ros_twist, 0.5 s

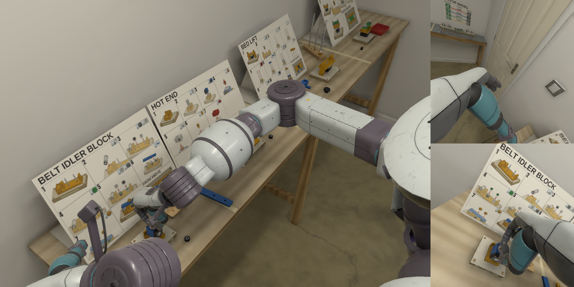R 755 -34 84, -1 0 -100, 96 -28 -1, 0, tips 22 51 131, 29 63 133, 9 56 78. L 697 343 425, 66 -44 -61, -42 -89 19, 119, tips 21 14 152, 30 -130 154, 6 -130 154. Base. Camera 294 543 1017, 31 -69 -65, -91 -41 0

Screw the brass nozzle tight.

right_twist: {linear: {x: 0.000, y: 0.000, z: 0.000}, angular: {x: 0.00, y: 0.00, z: 0.00}}
right_gripper: {position: 0.014}
right_thumb: {thumb_x: -0.004, thumb_y: -0.062, thumb_z: 0.018}
right_index: {index_x: -0.009, index_y: 0.064, index_z: 0.018}
right_middle: {middle_x: 0.000, middle_y: -0.003, middle_z: 0.028}
left_twist: {linear: {x: 0.000, y: 0.000, z: 0.000}, angular: {x: 0.00, y: 0.00, z: 0.00}}
left_gripper: {position: 0.119}
left_thumb: {thumb_x: 0.000, thumb_y: 0.000, thumb_z: 0.000}
left_index: {index_x: 0.000, index_y: 0.000, index_z: 0.000}
left_middle: {middle_x: 0.000, middle_y: 0.000, middle_z: 0.000}
cmd_vel: {linear: {x: 0.000, y: 0.000}, angular: {z: 0.000}}
